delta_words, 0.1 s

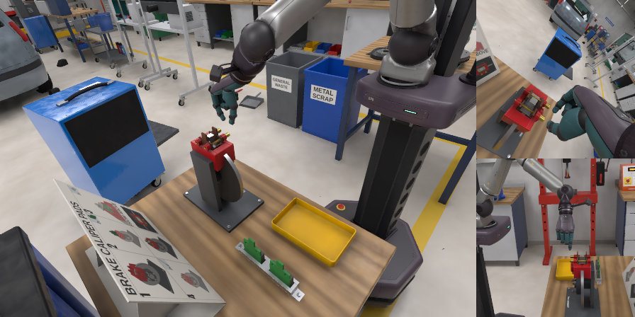R -65 351 643, 0 100 0, -72 0 69, 9, tips 15 30 124, 15 64 125, 6 43 74, -10 40 66, -21 39 60. Base. Camera 1450, -6 61 79, 100 10 0

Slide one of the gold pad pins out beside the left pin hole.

R left 2 down 3 near 1 cw 2 open 1t500500500i500501500m500500501r500500500l500500500 B500500500
